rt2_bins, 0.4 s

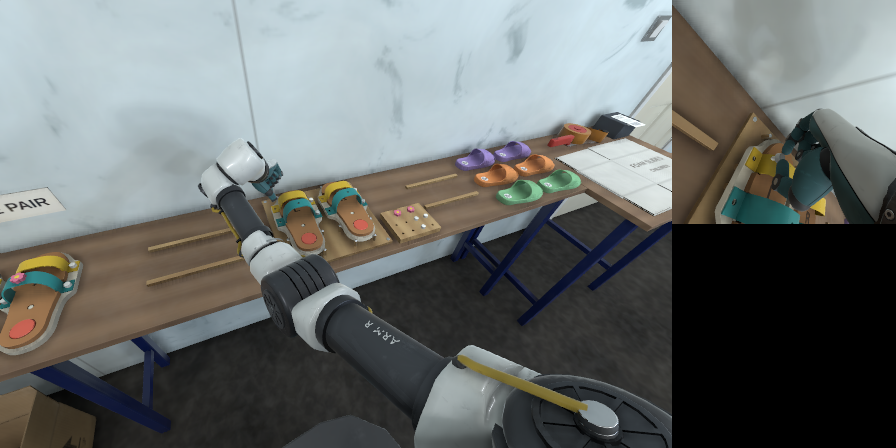R 720 -217 78, -7 -40 -91, 99 -16 0, 1, tips 17 35 106, 19 57 107, 6 44 68, -10 41 60, -22 40 54. Base. Head -30 40. Camera 114 -44 583, 60 -38 -71, -49 -87 5

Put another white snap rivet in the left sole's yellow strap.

0 129 129 107 128 128 128 254 128 128 128 128 128 128 128 128 128 128 128 128 128 128 128 128 128 128 128 128
